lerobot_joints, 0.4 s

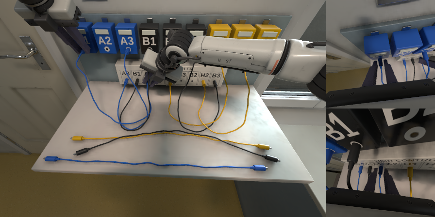R joints 95 11 -98 77 -104 49 -100, 625 94 60, 48 42 -77, 2 -88 -47, 23. L joints 121 49 -107 84 -87 75 -145, 621 317 192, 48 1 -88, 2 -100 0, 23. Torso joints 318. Base. Camera 150 5 407, 69 4 -73, 6 -100 0
{"right_j1.pos": 94.9, "right_j2.pos": 10.5, "right_j3.pos": -97.8, "right_j4.pos": 76.6, "right_j5.pos": -104.1, "right_j6.pos": 49.0, "right_j7.pos": -99.6, "right_grip.pos": 18, "left_j1.pos": 120.8, "left_j2.pos": 49.0, "left_j3.pos": -107.2, "left_j4.pos": 84.1, "left_j5.pos": -87.3, "left_j6.pos": 74.9, "left_j7.pos": -144.6, "left_grip.pos": 18, "t1.pos": 318.0, "forward.pos": 0.0, "left.pos": 0.0, "turn_left.pos": 0.0}

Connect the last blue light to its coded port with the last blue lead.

{"right_j1.pos": 103.3, "right_j2.pos": 15.8, "right_j3.pos": -98.1, "right_j4.pos": 89.9, "right_j5.pos": -103.4, "right_j6.pos": 56.2, "right_j7.pos": -88.0, "right_grip.pos": 18, "left_j1.pos": 125.7, "left_j2.pos": 52.8, "left_j3.pos": -106.8, "left_j4.pos": 93.4, "left_j5.pos": -88.3, "left_j6.pos": 80.5, "left_j7.pos": -135.2, "left_grip.pos": 18, "t1.pos": 317.4, "forward.pos": 0.1, "left.pos": 0.0, "turn_left.pos": 0.0}
